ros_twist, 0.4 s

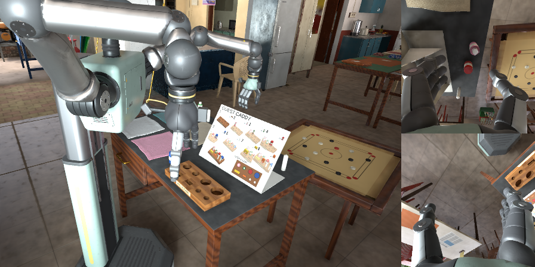R 410 -434 1220, 0 0 -100, 0 100 0, 126, tips 0 -75 145, 23 74 147, 0 74 147, -23 74 147. L 624 459 1056, 1 0 -100, 71 71 1, 84, tips 0 52 145, 23 -50 147, 0 -50 147, -23 -50 147. Base. Camera 517 -987 1565, -10 89 -45, 99 13 4

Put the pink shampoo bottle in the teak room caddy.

right_twist: {linear: {x: 0.000, y: 0.000, z: 0.000}, angular: {x: 0.00, y: 0.00, z: 0.00}}
right_gripper: {position: 0.126}
right_thumb: {thumb_x: 0.000, thumb_y: 0.000, thumb_z: 0.000}
right_index: {index_x: 0.000, index_y: 0.000, index_z: 0.000}
right_middle: {middle_x: 0.000, middle_y: 0.000, middle_z: 0.000}
right_ring: {ring_x: 0.000, ring_y: 0.000, ring_z: 0.000}
left_twist: {linear: {x: 0.019, y: 0.025, z: -0.084}, angular: {x: 0.00, y: 0.00, z: 0.00}}
left_gripper: {position: 0.074}
left_thumb: {thumb_x: 0.000, thumb_y: -0.013, thumb_z: 0.000}
left_index: {index_x: 0.000, index_y: 0.014, index_z: 0.000}
left_middle: {middle_x: 0.000, middle_y: 0.014, middle_z: 0.000}
left_ring: {ring_x: 0.000, ring_y: 0.014, ring_z: 0.000}
cmd_vel: {linear: {x: 0.000, y: 0.000}, angular: {z: 0.000}}
